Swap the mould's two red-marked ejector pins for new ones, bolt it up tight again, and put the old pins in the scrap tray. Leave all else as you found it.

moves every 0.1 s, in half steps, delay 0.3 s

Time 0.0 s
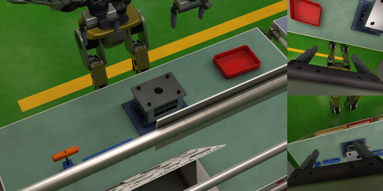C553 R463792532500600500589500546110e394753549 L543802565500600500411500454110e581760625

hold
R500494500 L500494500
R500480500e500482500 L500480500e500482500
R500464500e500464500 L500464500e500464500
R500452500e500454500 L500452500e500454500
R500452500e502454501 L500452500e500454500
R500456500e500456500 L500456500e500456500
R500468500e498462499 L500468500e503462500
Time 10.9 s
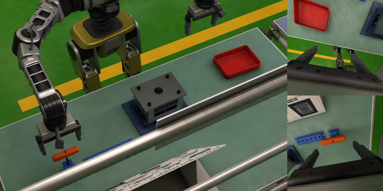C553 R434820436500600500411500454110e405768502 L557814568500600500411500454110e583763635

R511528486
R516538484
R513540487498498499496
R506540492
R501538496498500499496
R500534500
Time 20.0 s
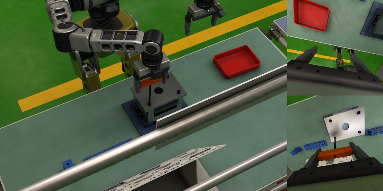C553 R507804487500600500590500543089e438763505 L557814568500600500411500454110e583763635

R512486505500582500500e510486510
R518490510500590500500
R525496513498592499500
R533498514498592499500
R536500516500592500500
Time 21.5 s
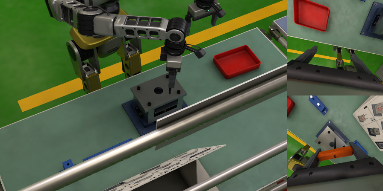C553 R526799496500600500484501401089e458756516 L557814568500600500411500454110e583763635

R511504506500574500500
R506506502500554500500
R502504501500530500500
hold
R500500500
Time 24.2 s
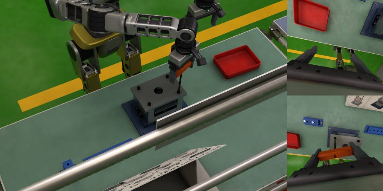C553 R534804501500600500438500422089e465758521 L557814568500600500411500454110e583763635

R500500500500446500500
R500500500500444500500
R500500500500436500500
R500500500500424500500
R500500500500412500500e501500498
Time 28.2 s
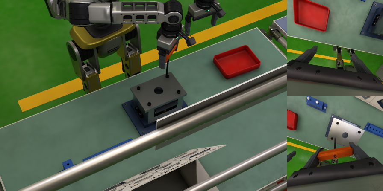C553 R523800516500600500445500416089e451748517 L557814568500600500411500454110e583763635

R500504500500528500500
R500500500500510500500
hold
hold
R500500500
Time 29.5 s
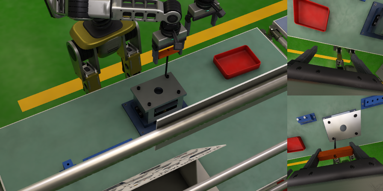C553 R523801518500600500412500453089e451744520 L557814568500600500411500454110e583763635

hold
R500502500
R500506500
R500512500500498500500
R500510500502478501500
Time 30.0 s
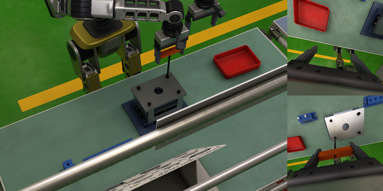C553 R525803520500600500412500453089e452745521 L557814568500600500411500454110e583763635

R500504500500458500500
R500500500500448500500
R500500500500444500500
R500500500502444501500
R500500500500446500500
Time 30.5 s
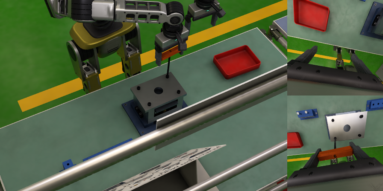C553 R525804520500600500420500440089e453746519 L557814568500600500411500454110e583763635

R500500500500448500500
R500500500500446500500
R500500500500446500500e501506496
R500500500500444500500
R500500500500436500500
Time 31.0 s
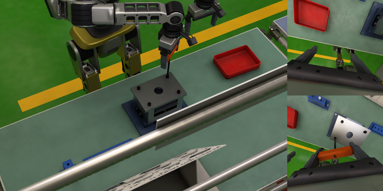C553 R525804520500600500459500409089e453749517 L557814568500600500411500454110e583763635

R500500500500424500500
R500500500500412500500
R500500500500406500500
R500500500502402501500e499512494
R500500500502402501500
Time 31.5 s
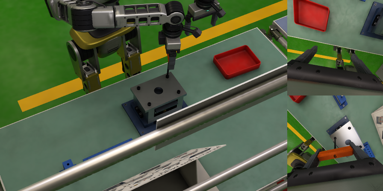C553 R525804520500600500516500401089e453752515 L557814568500600500411500454110e583763635

R500500500500402500500
R499500502501400498500
R500500500501400498500
R500500500500402500500
R500500500500402500500
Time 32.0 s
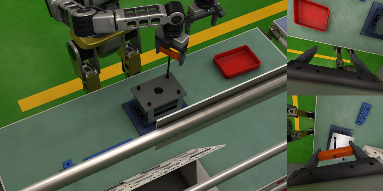C553 R525804520500600500586500450089e453756513 L557814568500600500411500454110e583763635

R500502500500408500500e503508497
R500502500500440500500
hold
hold
hold
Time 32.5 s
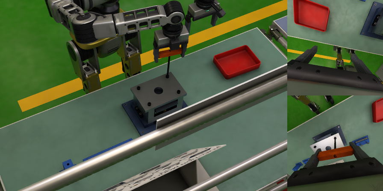C553 R524804520500600500593500536089e454760512 L557814568500600500411500454110e583763635

R500494500500508500500
R500488500500518500500
R500482500500530500500
R498484499500542500500
R494484498500564500500
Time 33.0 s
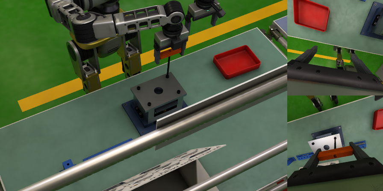C553 R524804520500600500590500543089e454760512 L557814568500600500411500454110e583763635

R489486494500582500500
R482490488500590500500
R476494485500592500500e471480497
R471498481500592500500
R467498480500592500500
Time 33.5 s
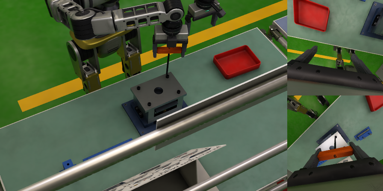C553 R523800520500600500600500496089e453757513 L557814568500600500411500454110e583763635

R464498478500592500500
R461498475500592500500
R461500475500592500500
R462500477499590502500e462480499
R465500479499590502500e463478504
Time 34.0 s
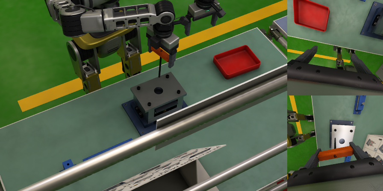C553 R515799515500600500563500423089e444752511 L557814568500600500411500454110e583763635

R468498482500592500500e466482503
R471500481500592500500e471486504
R474500484500592500500e476484507
R480500486499592502500
R485500490499588502500
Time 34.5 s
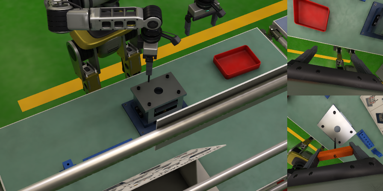C553 R507800509500600500493500400089e434748511 L557814568500600500411500454110e583763635

R489504494500574500500
R494506498500554500500
R498504499500528500500
R500500500
R500500500500502500500
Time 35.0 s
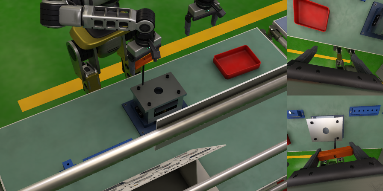C553 R501800506500600500419500442089e429744512 L557814568500600500411500454110e583763635

hold
hold
hold
hold
R493502499
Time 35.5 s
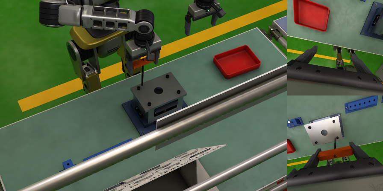C553 R500801506500600500412500453089e429744513 L557814568500600500411500454110e583763635

R487504500
R486506499
R488506498
R493506499
R494506501
hold
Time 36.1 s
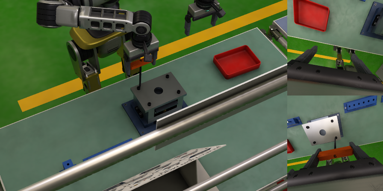C553 R498802505500600500412500453089e427744512 L557814568500600500411500454110e583763635

R500502500
R500506500
R500512500498496499500
R500508500498478499500
R500502500500458500500
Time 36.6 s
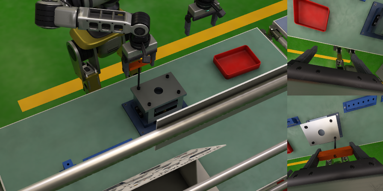C553 R497803505500600500412500453089e425745512 L557814568500600500411500454110e583763635

R501500498500448500500e501506496
R500500500500446500500
R500500500499444502500
R500500500500446500500
R500500500500446500500
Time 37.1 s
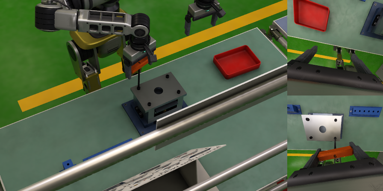C553 R497804505500600500430500429089e425747510 L557814568500600500411500454110e583763635

R500500500500446500500
R500500500500446500500
R500500500500444500500
R500500500500436500500e501506496
R500500500500424500500
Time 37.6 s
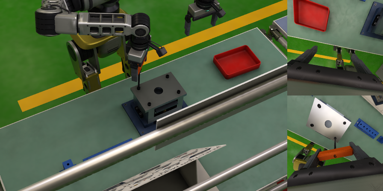C553 R497804506500600500473500404089e425750509 L557814568500600500411500454110e583763635

R500500500500412500500
R500500500500406500500
R500500500500402500500
R500500500500402500500e499514494
R500500500500402500500
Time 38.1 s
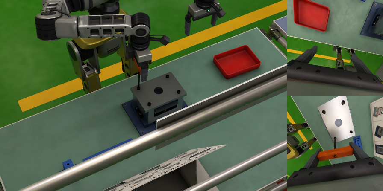C553 R497804506500600500532500405089e425753507 L557814568500600500411500454110e583763635

R500500500500400500500
R500500500500400500500
R500500500500402500500e499512494
R500500500500402500500
R500500500500408500500
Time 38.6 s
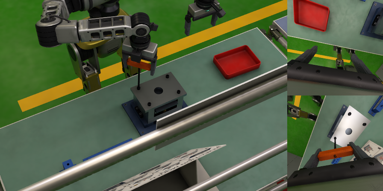C553 R497804506500600500597500476089e426758505 L557814568500600500411500454110e583763635

R501500498500440500500
hold
hold
R500500500
hold
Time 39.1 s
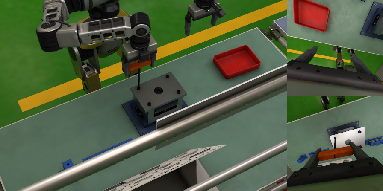C553 R497804506500600500589501545089e426761503 L557814568500600500411500454110e583763635

R500494500500508500500
R500486497500518500500
R494474492498530499500
R484472482498542499500e484480507
R466484459501562498500e466486503
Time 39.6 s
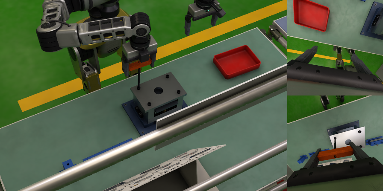C553 R497804506500600500590501543089e426761503 L557814568500600500411500454110e583763635

R450498435501582498500
R437508422500590500500
R434508417500590500500
R432508416500590500500
R432508416499592502500
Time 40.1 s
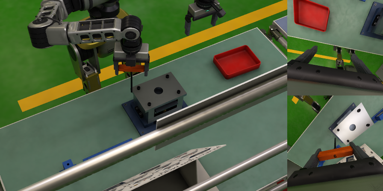C553 R489800495501600500599499488089e420758504 L557814568500600500411500454110e583763635

R432508416499592502500e468504505
R434508417500590500500e472502506
R434506417500590500500
R434508417499590502500
R432510416499592502500
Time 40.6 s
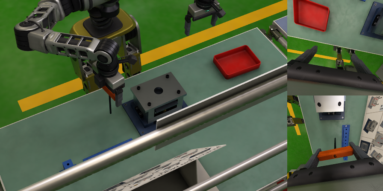C553 R471802473500600500557500418089e408761504 L557814568500600500411500454110e583763635

R434510417497592500500
R432516418499590502500
R435524421500590500500
R442538432500590500500
R452546445497588500500
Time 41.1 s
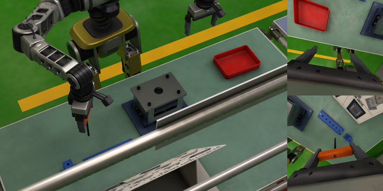C553 R453805451500600500476500403089e405763504 L557814568500600500411500454110e583763635

R466542462497572500500
R478532477499552502500
R490518490499526502500
R498506496500508500500
R500500500
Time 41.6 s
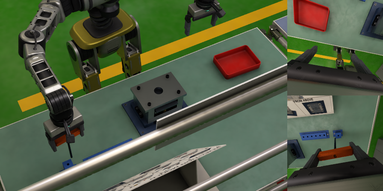C553 R439815436501600500416501446089e409769501 L557814568500600500411500454110e583763635

R502498501500500500500
hold
hold
hold
R498502499
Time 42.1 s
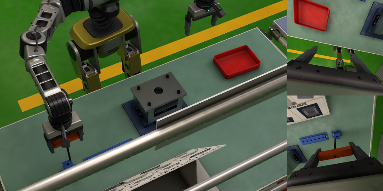C553 R439816435500600500412500452089e410770501 L557814568500600500411500454110e583763635

R495504496
R494506495
R492506494
R492506494
R494508495
R497508495
R497510497
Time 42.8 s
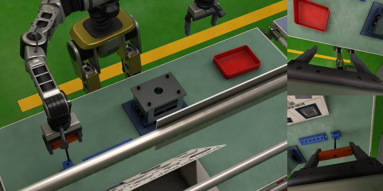C553 R437817434500600500412500452089e411771501 L557814568500600500411500454110e583763635

R500510500
R500510500
R500510500
R500510500
R500510500
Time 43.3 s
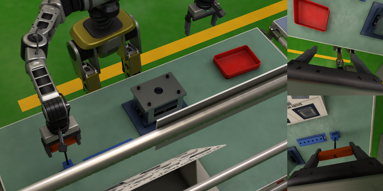C553 R437820433500600500412500452089e411772500 L557814568500600500411500454110e583763635

R500506500
hold
hold
R502516501
R500532500
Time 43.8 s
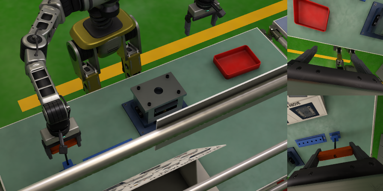C553 R436822433500600500412500452089e410773500 L557814568500600500411500454110e583763635

R500544500e494510498
R500546500
R500542500
R499534502
R500518500
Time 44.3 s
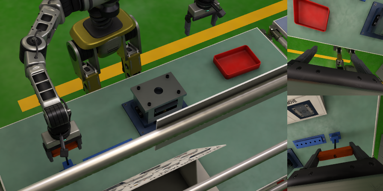C553 R437828433500600500412500452089e409775500 L557814568500600500411500454110e583763635

hold
hold
hold
R500500500500500500521
hold
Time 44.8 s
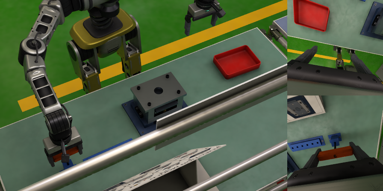C553 R437835433500600500412500452089e408777500 L557814568500600500411500454110e583763635

hold
hold
hold
hold
hold
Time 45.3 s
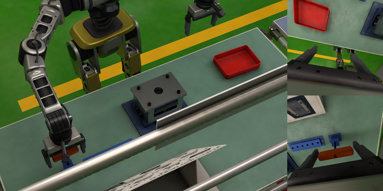C553 R437835433500600500412500452110e408777500 L557814568500600500411500454110e583763635

hold
R500478500
R502454501
R508426506
R520418517500502500500
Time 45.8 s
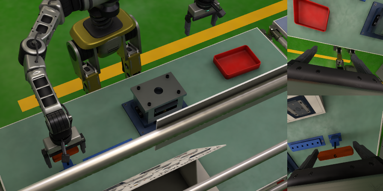C553 R437835433500600500412500452110e408777500 L557814568500600500411500454110e583763635

R549440538500516500500
R577476558502532501485
R589498568502552501500
R592502571500568500487e506480505
R592504573500576500500
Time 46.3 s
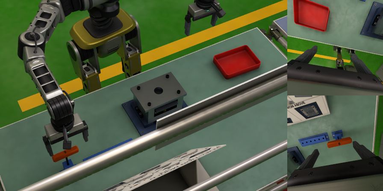C553 R442819437500600500410500456110e408770501 L557814568500600500411500454110e583763635

R591504572501578498488
R592504571501576498500
R592502571500576500487
R592502571500578500500
R592504571500578500488e557478506
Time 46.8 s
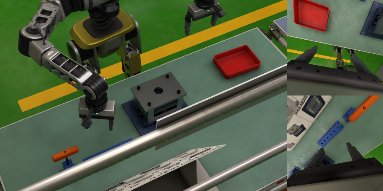C553 R466819456500600500401500514071e411766502 L557814568500600500411500454110e583763635

R592504571501578498500e565478509
R591504569501576498488e568480512
R586506566500576500500
R577512558500574500488
R551524539500562500500
